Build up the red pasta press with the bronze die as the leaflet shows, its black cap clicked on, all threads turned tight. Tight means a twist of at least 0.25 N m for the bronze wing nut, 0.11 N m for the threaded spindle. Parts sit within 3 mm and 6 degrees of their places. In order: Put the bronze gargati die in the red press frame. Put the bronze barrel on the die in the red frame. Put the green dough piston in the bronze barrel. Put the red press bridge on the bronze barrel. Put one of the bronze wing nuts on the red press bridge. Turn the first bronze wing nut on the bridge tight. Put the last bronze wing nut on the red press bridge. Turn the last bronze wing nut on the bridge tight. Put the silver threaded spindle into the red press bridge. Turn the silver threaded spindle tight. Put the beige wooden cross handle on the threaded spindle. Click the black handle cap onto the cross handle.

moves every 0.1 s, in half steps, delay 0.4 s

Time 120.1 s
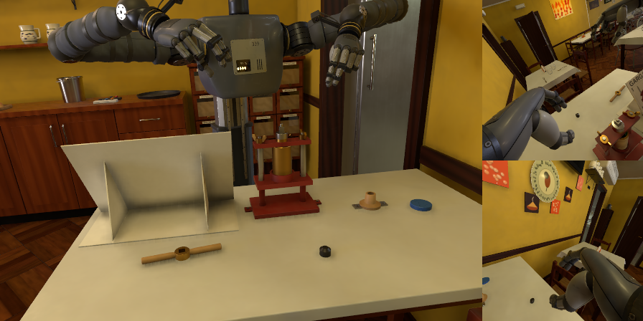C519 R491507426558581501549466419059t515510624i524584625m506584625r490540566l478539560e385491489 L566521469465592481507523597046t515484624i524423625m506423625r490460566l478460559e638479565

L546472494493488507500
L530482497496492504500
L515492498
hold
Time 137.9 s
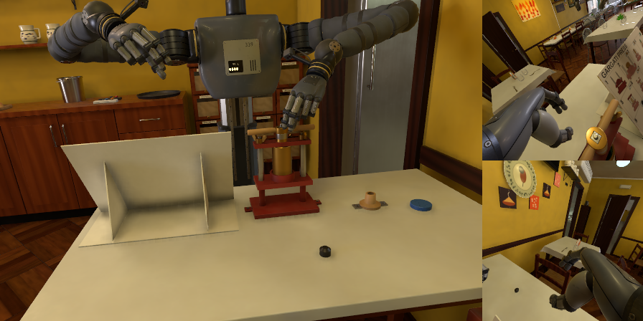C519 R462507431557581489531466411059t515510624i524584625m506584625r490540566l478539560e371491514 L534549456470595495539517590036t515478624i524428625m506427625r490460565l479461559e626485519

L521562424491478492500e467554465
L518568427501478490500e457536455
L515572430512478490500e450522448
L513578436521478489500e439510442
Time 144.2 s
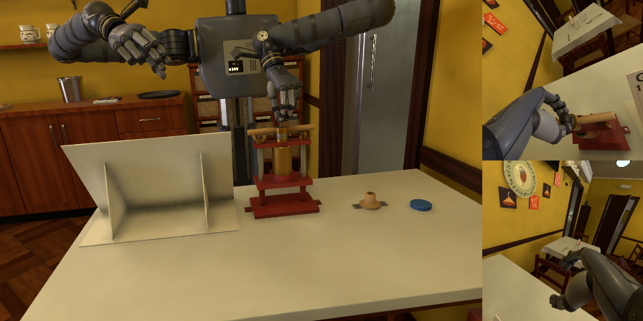C519 R462507431557581489531466411059t515510624i524584625m506584625r490540566l478539560e371491514 L529546473500600500457500590017t515470624i523438625m507438625r490458556l478458551e597482493

L503502503502500507500
L503506503502500507500
L503508500
L500510500
L500510500
L500510500e503500500
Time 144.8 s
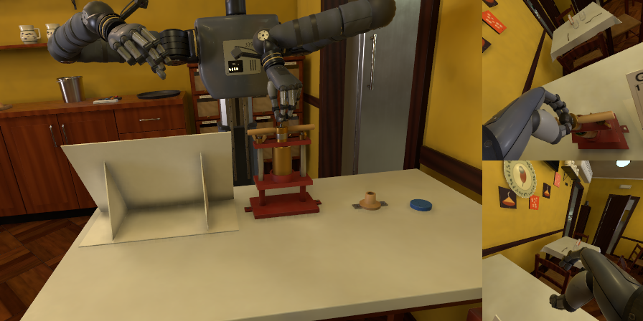C519 R462507431557581489531466411059t515510624i524584625m506584625r490540566l478539560e371491514 L529546473497600501457498590017t515470624i523438625m507438625r490458556l478458551e599483494

L500510500e499500499
L500510500e497502497
L500510500
L500512500
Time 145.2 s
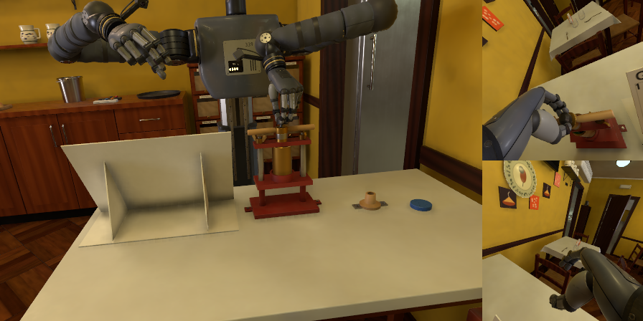C519 R462507431557581489531466411059t515510624i524584625m506584625r490540566l478539560e371491514 L529548473496600501457497590017t515470624i523438625m507438625r490458556l478458551e599484494

L500516500
L501518501
L500522503
L499524501
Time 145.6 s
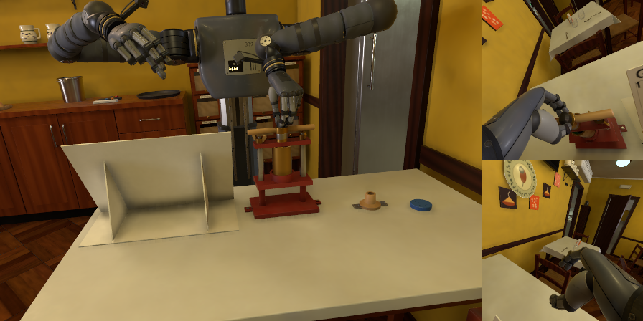C519 R462507431557581489531466411059t515510624i524584625m506584625r490540566l478539560e371491514 L529550473496600501457498590017t515470624i523438625m507438625r490458556l478458551e599484493

L500502497500500500500
L500500500503500500500
hold
hold
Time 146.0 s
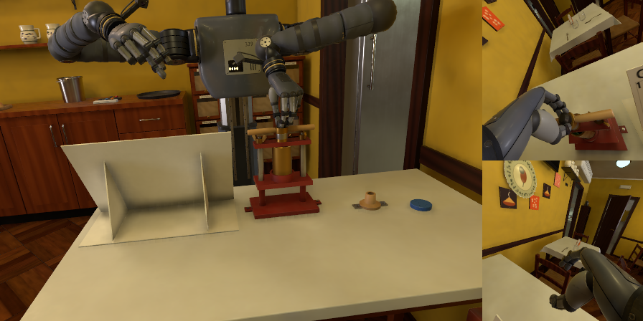C519 R462507431557581489531466411059t515510624i524584625m506584625r490540566l478539560e371491514 L529550473496600499457499590017t514470624i523438625m507439624r490458556l478458551e599485493

hold
hold
L500502500501500501500
L500498500
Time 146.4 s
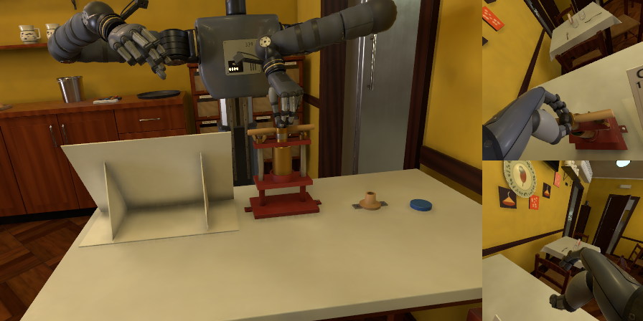C519 R462507431557581489531466411059t515510624i524584625m506584625r490540566l478539560e371491514 L529550473497600500457498590017t515470624i523438625m507438624r490458556l478458551e599485493

L500494500
hold
hold
hold
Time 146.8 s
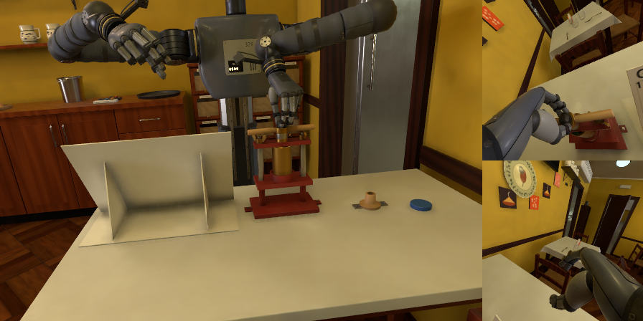C519 R462507431557581489531466411059t515510624i524584625m506584625r490540566l478539560e371491514 L529550473496600501456498590017t515470624i523438625m507438625r490458556l478458551e599485493

Lm499514493r500499499
hold
hold
L500500500
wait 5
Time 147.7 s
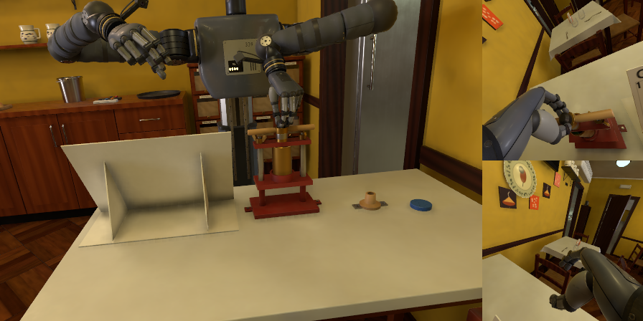C519 R462507431557581489531466411059t515510624i524584625m506584625r490540566l478539560e371491514 L529550473496600501456497590017t515470624i523438625m507438625r490457556l478458551e599485493

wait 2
L500498500t502480493i499510497m499510496
L500496500500502500500t500494499i500503499m500503499
L500494500t500501500i500499500m500499500
L500496500t500502500i499498500m500498500
Lt500503500i499497500m500497500
Lt500504500i500496500m500496500r500500501
Lt500505500i500494500m500494500r500501502l500500503
L501498501t500503500i501496500r500502506l500501504
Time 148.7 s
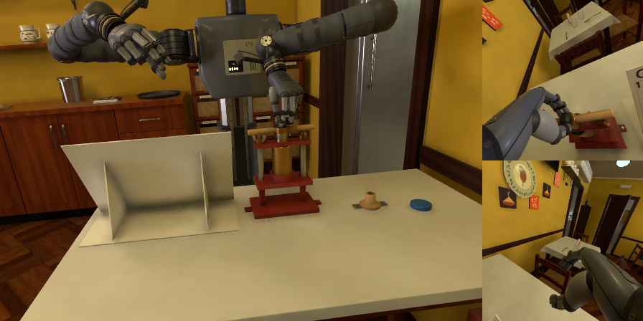C519 R462507431557581489531466411059t515510624i524584625m506584625r490540566l478539560e371491514 L529550473496600501457497590021t515472624i524436625m507437625r490457556l478458551e600485493

L503482497r500501504l501502506
L509462490499500501500r500503504l501501503
L524452468493506505500r500502503l500501502
L540448447488512508500t500503500i500496500m500496500r500501503l500500502
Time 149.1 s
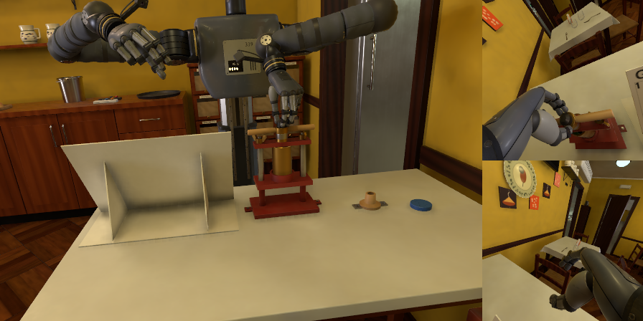C519 R462507431557581489531466411059t515510624i524584625m506584625r490540566l478539560e371491514 L529549473496600501457498590029t515476624i523432625m507432625r490457557l478458552e600484493

L552450434483516509500t500512500i500487500m500488500r500500502e572490561
L558454428481518512500t500513500i500486500m500487500r500500502e575498569
L564456434479520514500r500500502l501500501
L568452443479522516500r500499501
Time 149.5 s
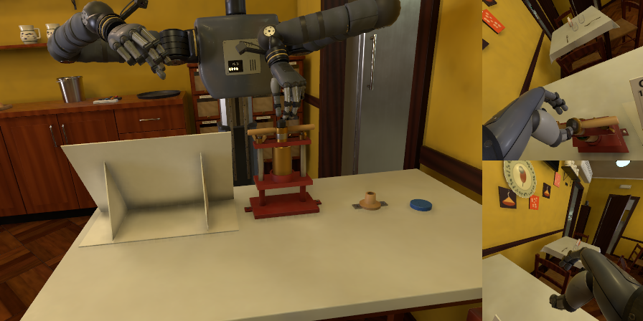C519 R461507431557581489531466411059t515510624i524584625m506584625r490540566l478539560e371491514 L532541468494600498460500592033t515477624i524430625m507429625r490461563l478460557e608481500

L578450460479522516500r500499501l500501501
L587450474479520516500l500501501
L592452492481520518500
L594454504482522519500
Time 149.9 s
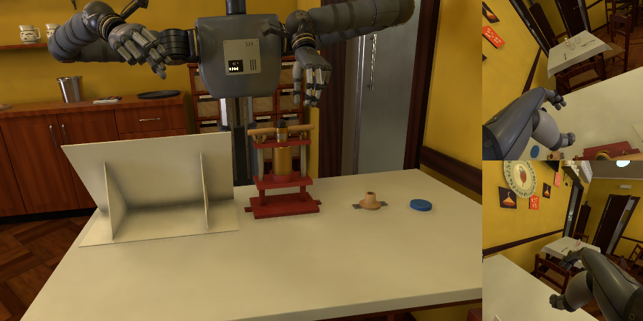C519 R462507431557581489531466411059t515510624i524584625m506584625r490540566l478539560e371491514 L545530453483598486473510596059t514490624i524416625m507416625r490461565l479460559e624482516

L593456514482520519500
L589458522484518518500
L576464524488516513500
L563470520491512510500
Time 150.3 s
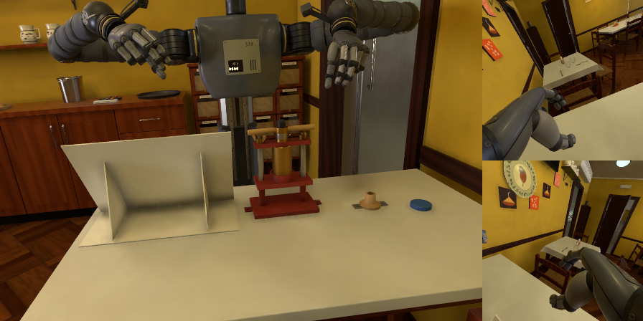C519 R462507431557581489531466411059t515510624i524584625m506584625r490540566l478539560e371491514 L563519448468592476487521597060t514491624i524416625m507416625r490460566l478461560e637488541

L544480514493508507500
L529488507496506504500
L513494504
hold
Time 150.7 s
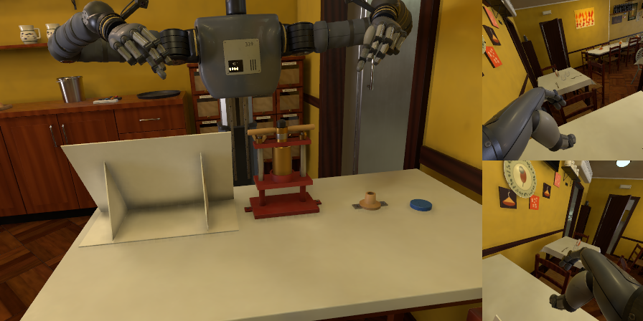C519 R462507431557581489531466411059t515510624i524584625m506584625r490540566l478539560e371491514 L579511451455585472496529596060t514491624i524416625m507416625r490460566l479461560e640492557

hold
hold
L500500500
hold
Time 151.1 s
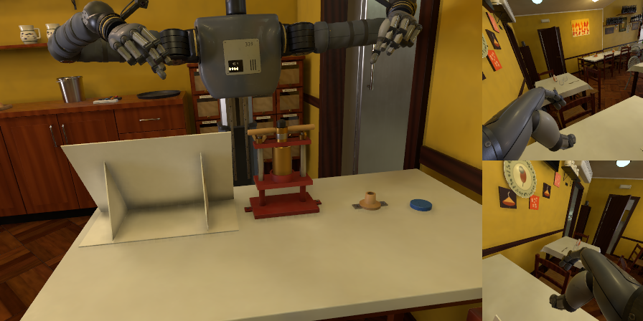C519 R462507431557581489531466411059t515510624i524584625m506584625r490540566l478539560e371491514 L586508453450582471499533595060t514491624i524416625m507416625r490460566l478461560e641493563

hold
hold
hold
hold
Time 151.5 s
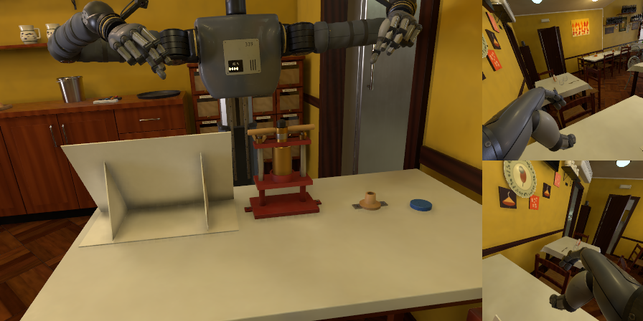C519 R462507431557581489531466411059t515510624i524584625m506584625r490540566l478539560e371491514 L586508453450582471499532595060t514491624i524416625m507416625r490460566l479461560e641493563

hold
hold
hold
hold
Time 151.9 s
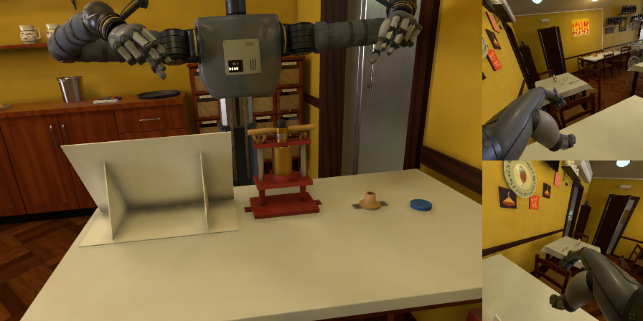C519 R462507431557581489531466411059t515510624i524584625m506584625r490540566l478539560e371491514 L586508453450582471499532595060t514491624i524416625m507416625r490460566l478461560e641493563

done
